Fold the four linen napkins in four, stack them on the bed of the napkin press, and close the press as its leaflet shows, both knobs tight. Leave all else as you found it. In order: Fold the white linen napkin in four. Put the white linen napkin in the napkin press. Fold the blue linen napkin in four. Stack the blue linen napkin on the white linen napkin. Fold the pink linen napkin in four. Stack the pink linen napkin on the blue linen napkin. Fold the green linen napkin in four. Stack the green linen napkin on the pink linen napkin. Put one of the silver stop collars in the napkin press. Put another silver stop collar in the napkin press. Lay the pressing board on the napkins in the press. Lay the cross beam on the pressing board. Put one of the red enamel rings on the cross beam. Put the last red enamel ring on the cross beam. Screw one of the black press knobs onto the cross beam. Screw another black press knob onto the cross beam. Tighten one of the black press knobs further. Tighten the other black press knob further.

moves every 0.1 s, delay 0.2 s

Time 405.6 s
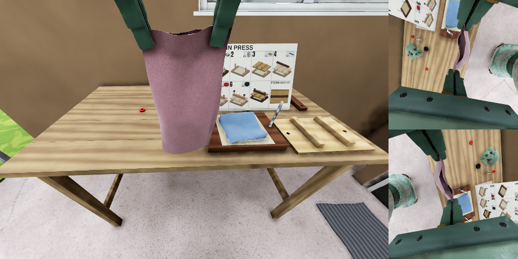C541 R506506310484592536495463593002e583484280 L481506308512592537505537407002e413484270 E497541

B513448501
B512452501
B510458501
B509463501
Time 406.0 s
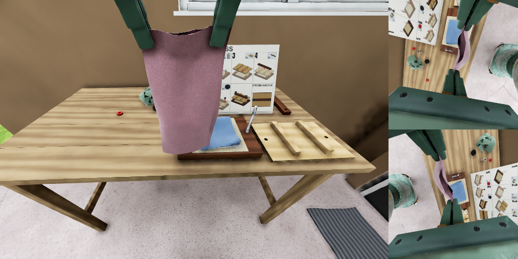C541 R506506310484592536495463593002e582484280 L481506308511592537505537407002e412484270 E497541

B508468500
B506475500
B505481500
B503487500
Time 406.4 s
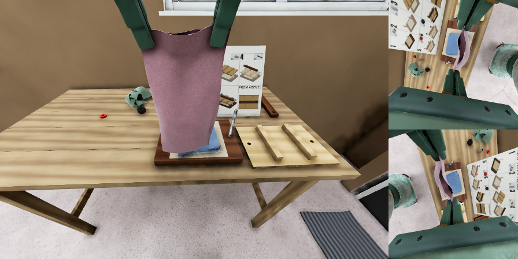C541 R506506310484592536495463593002e581484279 L481506308511592537505537407002e411484269 E497541

hold
hold
hold
hold
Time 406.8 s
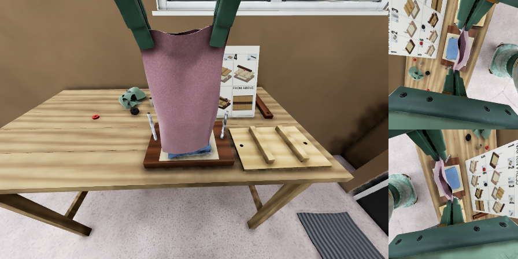C541 R506506310484592536495463593002e580484279 L481506308511592537505537407002e410484269 E497541

hold
hold
hold
hold
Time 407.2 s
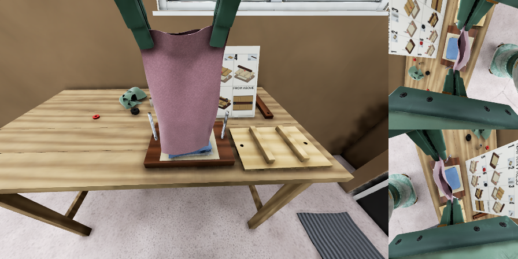C541 R506506310484592536495463593002e580484279 L481506308512592537505537407002e410484269 E497541

hold
hold
hold
hold
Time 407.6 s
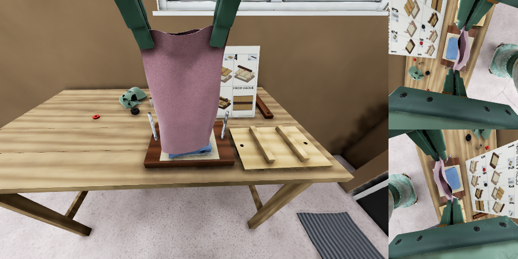C541 R506506310484592536495463593002e580484279 L481506308512592537505537407002e410484269 E497541

R503503501 L503503502
R505507504499500500500 L505507505499501500500
R506511508 L506511509
R505513511499501500500 L504513512499500500500
R502513513498501500500 L501513514498500499500
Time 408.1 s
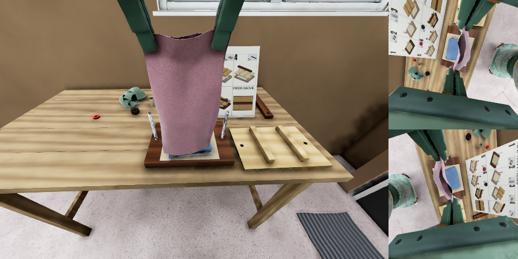C541 R507508312484592535495464593002e582487281 L482508310512592536504536407002e411486272 E497541

R499513515 L500513515
R498514516499500500500 L499514516499500500500
R499514516499500500500 L499514516499500500500
R500514515498500500500 L500514515498500500500
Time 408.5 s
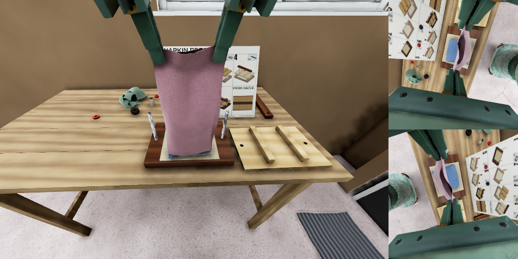C541 R508514318484593533496466594002e582491285 L483514317513593534504534406002e412490276 E497541

R500514515 L499514514498500500500
R500514515498500500500 L499514515
R499513515498500500500 L500513515499500500500
R499514515498500500500 L500513515498500500500
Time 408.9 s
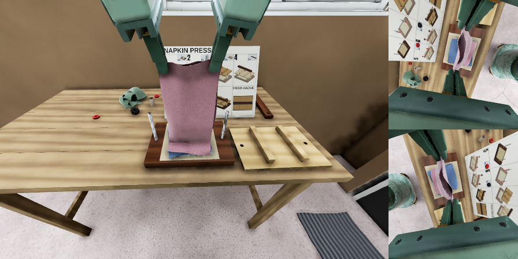C541 R507521325485594531496468595002e580496289 L482521324512594532504531405002e413496281 E497541

R500514515 L499514515498500500500
R500514515499500500500 L499514515498500499500
R499514515498500500500 L500514514498500499500
R499514515498500500500 L499514515498500500500
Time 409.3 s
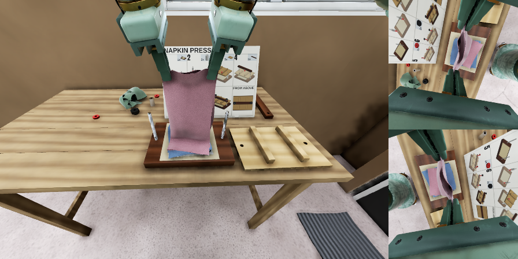C541 R507527333485595528496471596002e579501293 L482527331512595529504529404002e414501284 E497541

R499513515498500500500 L499514515498500500500
R499512515498500500500 L500513515498500500500
R499513515498500500500 L499513515498500500500
R500513516498500500500 L499513516498500500500
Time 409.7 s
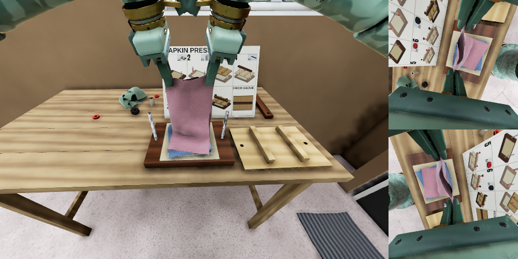C541 R507533339485596525496474597002e577505295 L482533337513596526504525403002e416505287 E497541

R500513516498500500500 L500513516498500500500
R499513516498500500500 L500512516498500500500
R499512516498500500500 L499512516498500500500
R499512516498500500500 L499512516498500500500
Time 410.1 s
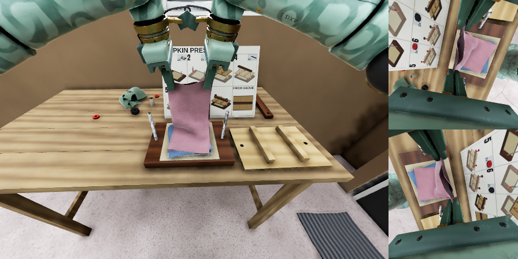C541 R506540347485597521495479598002e572511299 L482540346513597522504521402002e421510291 E497541

R500512516 L500512516498500500500
R500509512499500500500 L500509512
R500506508499500500500 L500506508
R499503503 L499502504500500500500
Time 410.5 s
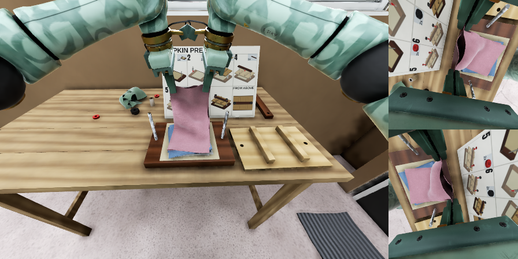C541 R506546354485597517495482598002e567515301 L481546353513598518504518402002e426514293 E497541

hold
hold
hold
hold
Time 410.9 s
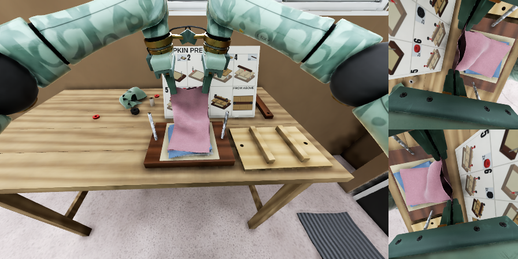C541 R506547356485597517495482598002e566516301 L481547355513598518504517402002e427515294 E497541

L500500499
R500498500
hold
R500498499
hold
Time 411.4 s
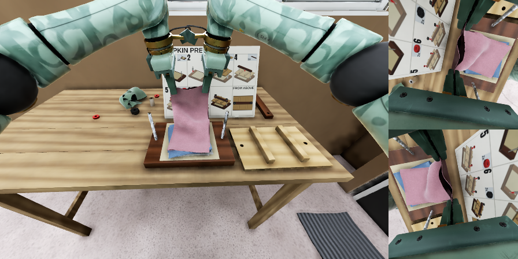C541 R506547356485597517495482598002e566516301 L481547355513598518504518402002e427515294 E497541

hold
hold
R500501495501500500500 L500500495501500500500
R500502490503501500500 L500501491503500500500
R500504485505501500500 L500502486505500500500
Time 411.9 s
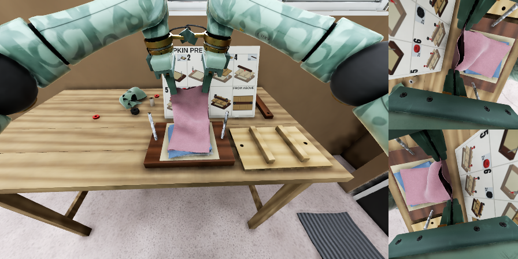C541 R506547356485597517495482598002e567516301 L481547355513597518504518402002e425515294 E497541

R500505482506500500500 L499504482506500500500
R500506481506500500500 L499506481506500500500
R500507481506500500500 L500506482507501500500
R500508482507500500500 L500507482507501500500
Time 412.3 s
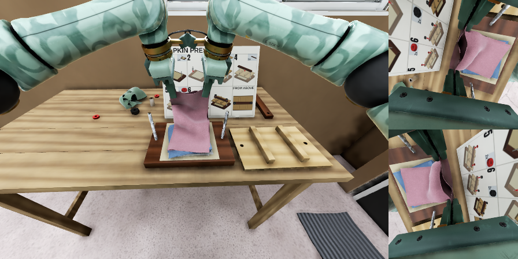C541 R506549350485595526496474596002e576516300 L481549349513596527504526404002e416516292 E497541

R499509482508501500500 L500508482508500500500
R499509483508501500500 L500509483508500500500
R500510483508500500500 L499510484508500500500
R500511483508500500500 L500512484508500500500
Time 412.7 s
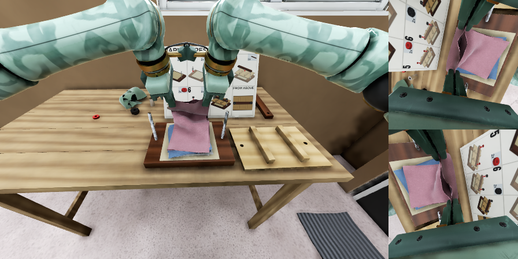C541 R506553342485592537497462593002e582517299 L481553341513591538504538408002e408518290 E497541

R500512484508500500500 L500512484508501501500
R500512484508500500500 L500511484508501501500
R500512484508500500500 L500512484508500500500
R500512484508500500500 L500512484508500500500
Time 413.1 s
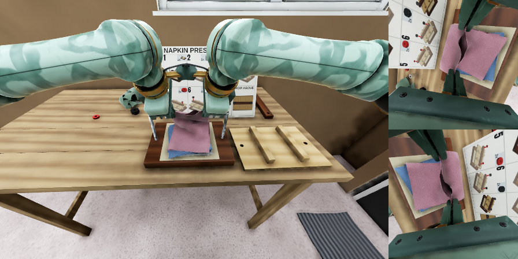C541 R505558335485586548498451587002e586519298 L481558334513586549503550413002e404520288 E497541

R500512485508500500500 L500512485508500501500
R500512485507501500500 L500512486507500501500
R500512485507501500500 L500513486507500500500
R500513486508500499500 L499513486508500500500
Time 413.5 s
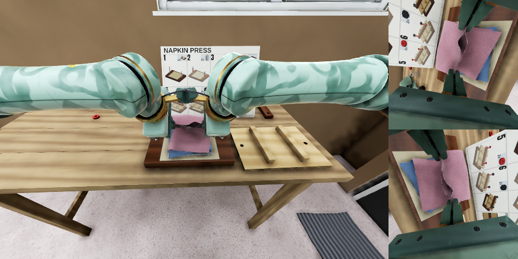C541 R506564328485579559498440580002e587520298 L481564327512579560502560420002e402522287 E497541

R500513486507500499500 L499513486508501501500
R500510489505500500500 L500511489505501501500
R500507492504500500500 L500508492504500500500
R500504496 L500504496
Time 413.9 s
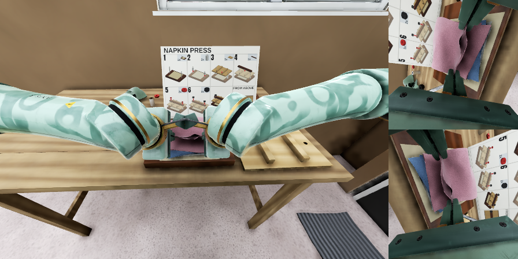C541 R506570322485573567498432573002e585522299 L481569322513572568501569427002e402525288 E497541

R500501498501500500500
hold
R500499500
hold
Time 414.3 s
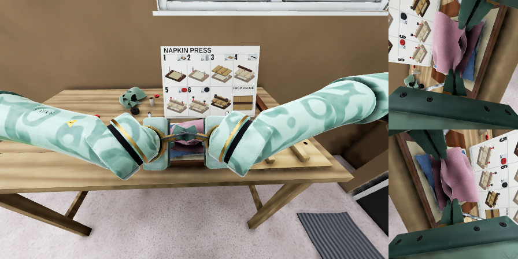C541 R505571321485571569498430571002e584522299 L481571320513570570502570429002e402525288 E497541

hold
R500495501499500500500 L500495501499500500500
R500491504498500500500 L500490504498500500500
R500486507497500500500 L500485507497500500500
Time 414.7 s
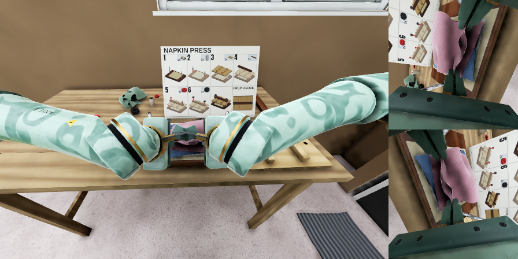C541 R505571321485571569498430571002e584522299 L481571320513571570502570429002e402525288 E497541

R500483509495500500500 L500483508495500500500
R500481510495500500500 L500482509495500500500
R500482510495499500500 L500483510495500500500
R500483512495499500500 L500483512495500500500
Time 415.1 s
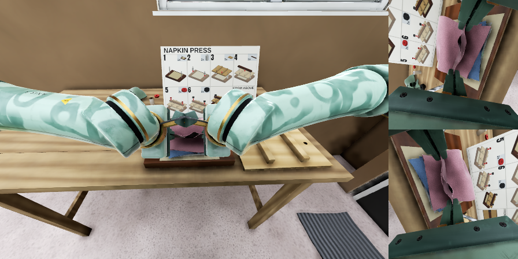C541 R505565324485575564498435576002e586518298 L481564324512575565502565424002e401521287 E497541

R500484512495500501500 L500484512495500500500
R500484512495500501500 L500484512494500500500
R500484513494500500500 L500484512494499500500
R500485514493500500500 L500484513494499499500
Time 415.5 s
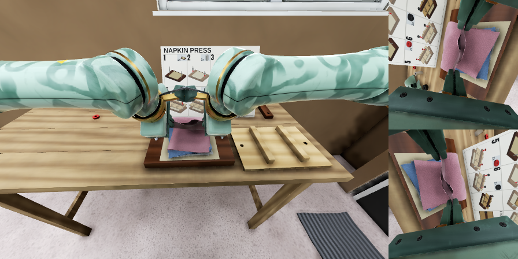C541 R505558329485579559498440580002e587517297 L481558328512579560502560420002e402518286 E497541

R499484514493499500500 L500485514493500499500
R499484515492499500500 L499485515492500500500
R500484516492500500500 L500484515492500500500
R500486516492500500500 L500486516492500500500
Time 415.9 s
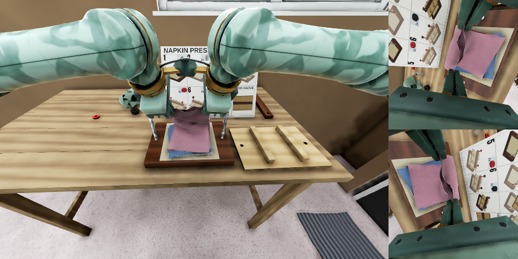C541 R505552335484585550497449586002e585515297 L481552335513585551503551414002e404515287 E497541

R500489516493500500500 L499489516492499500500
R499493517492500500500 L500492517492500500500
R500496518492500499500 L500496518493500499500
R500498518493501500500 L499498519493500499500
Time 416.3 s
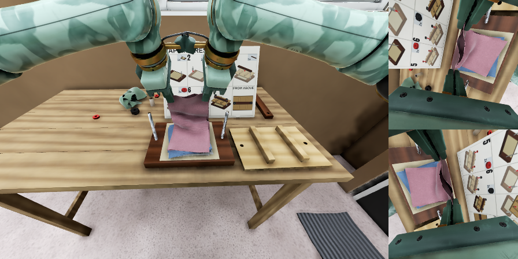C541 R505546343484591538497461592002e580513298 L480546342512591539503539408002e410513289 E497541

R499499518493501500500 L499499519493500500500
R499499519493501500500 L500500519493501500500
R499500519493501500500 L500500519493501500500
R500501515495501500500 L499500516494500500500
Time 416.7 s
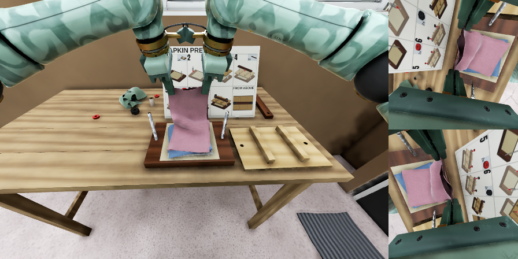C541 R505545352485596525497475597002e569513300 L480545351513596526503526403002e421514292 E497541

R500501511497501500500 L499501512496500500500
R500499505498500500500 L500500506
R500499501
hold
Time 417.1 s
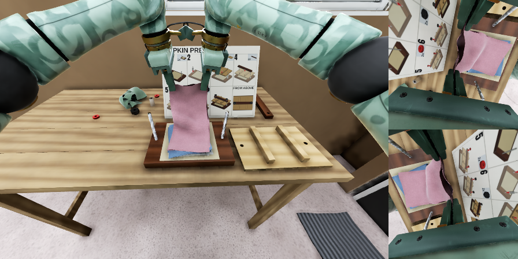C541 R505546358485597518498482598002e563514301 L480545357514597518502518402002e428514294 E497541

hold
hold
R500495495 L500495494
R500491489501500500500 L500491489
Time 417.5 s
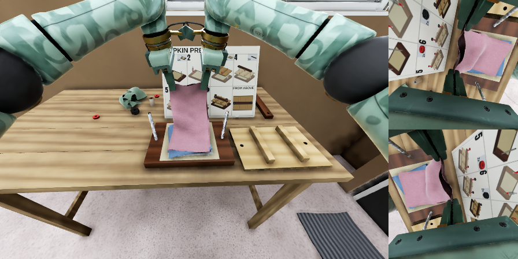C541 R505546359485597517498483598002e562514301 L480545358514597518502518402002e429514294 E497541

R501486483502500499500 L501486484501499500500
R502482480502499499500 L501482480502499500500
R501481479502499500500 L501480478502500500500
R501481479502500500500 L501481478502500500500
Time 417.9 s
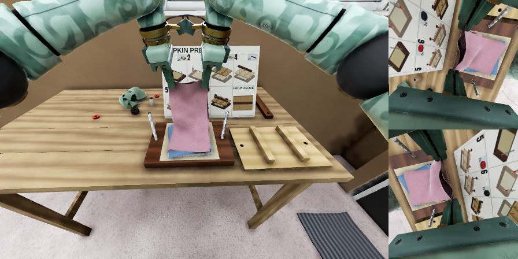C541 R505540352486597520497480598002e567510299 L480540352513597520503520402002e424511292 E497541

R501481478502500500500 L501481478502499501500
R501481479502499500500 L501481479
R501481479502499500500 L501481479502500500500
R500481479502499500500 L501481479503500500500
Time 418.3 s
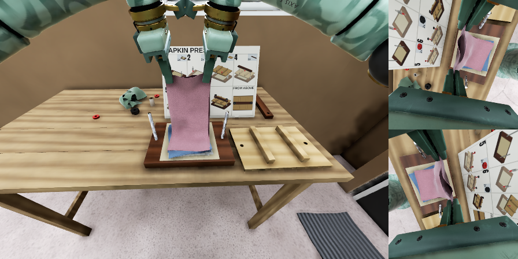C541 R505532343486596524497476597002e572505296 L481532343513596524503523403002e420505288 E497541

R500481479502500500500 L501481479502499500500
R501480479503500500500 L501480479502499500500
R501481479503499500500 L501480479503500500500
R500481479502499500500 L500481478503500500500
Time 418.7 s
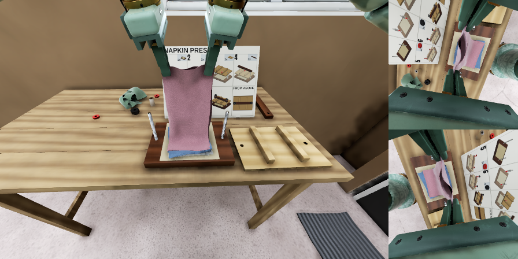C541 R506523334486595528496471596002e575498292 L481523334512595528504528404002e416498284 E497541

R500481479502500500500 L500482479502500500500
R501482478503500500500 L501482478502500500500
R501483478 L502482478502500500500
R501484477502500500500 L502483478502500500500
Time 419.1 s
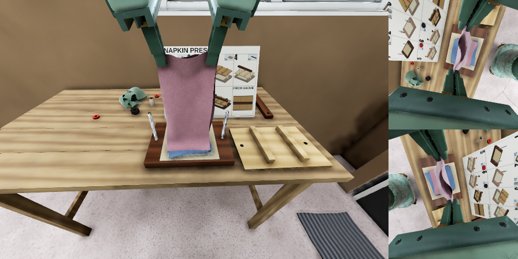C541 R506516326485594531496468595002e577494288 L481516325512594532504531405002e414494280 E497541

R501484477 L501484477
R501484477501500500500 L501485477501500501500
R501488481501500500500 L501488481502500501500
R501492486501500500500 L501491486
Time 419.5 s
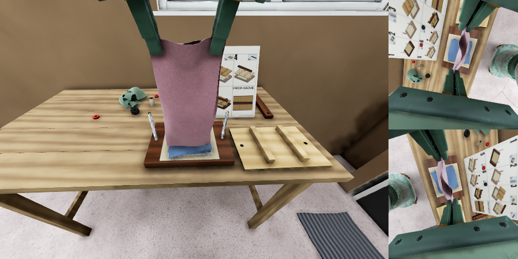C541 R507508315485593534496465594002e580486281 L482508314512593534504534406002e413486273 E497541

R500496493 L500496493
L500498498
hold
hold
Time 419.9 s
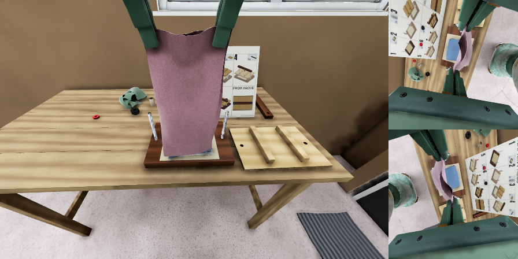C541 R507506312485593535496464593002e580484279 L482506311512593536504535407002e412484270 E497541

hold
hold
hold
hold
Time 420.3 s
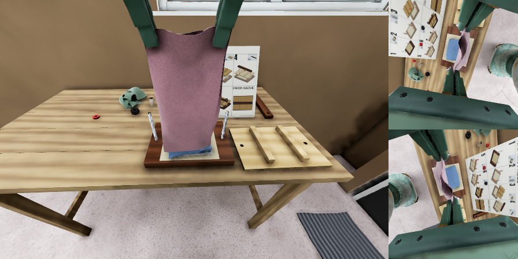C541 R507506312485593535496464593002e580484279 L482506311512593535504535407002e413484270 E497541

hold
hold
hold
hold
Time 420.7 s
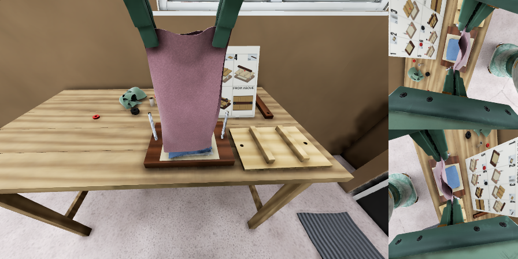C541 R507506312485593535496464593002e580484279 L482506311512593535504535407002e413484270 E497541

hold
hold
hold
hold
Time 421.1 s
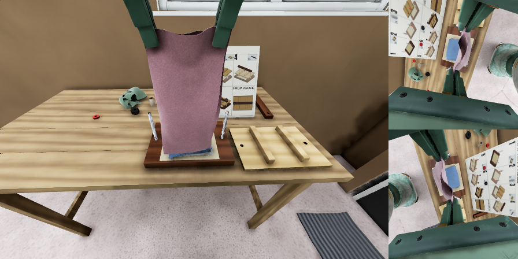C541 R507506312485593535496464593002e580484279 L482506311512593535504535406002e413484270 E497541

hold
hold
hold
hold
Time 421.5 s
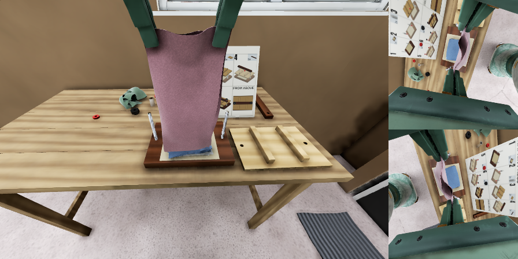C541 R507506312485593535496464593002e580484279 L482506311512593535504535406002e413484270 E497541

hold
hold
R501504500 L500505500
R502509500 L501510500
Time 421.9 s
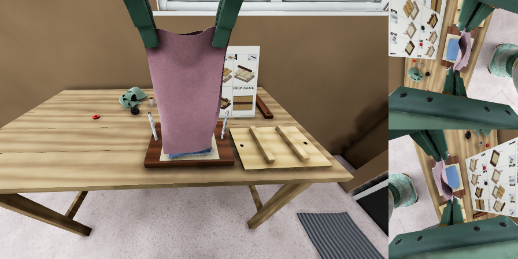C541 R507506312485593535496464593002e580484279 L482506311512593535504535407002e413484270 E497541

R503514501500499501500 L501515501501500499500
R503517502 L502518501
R501517506 L501518505500500500500
R500517509499500500500 L500518509499500500500
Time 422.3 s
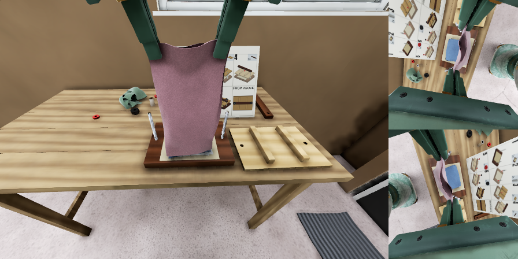C541 R508511312484592535495464593002e582487281 L483511311513592536504536407002e411486272 E497541

R499516512 L499517512498500500500
R499515515499500500500 L499515514
R499515515499500500500 L499514515499500500500
R499515514499500500500 L498514515499500500500
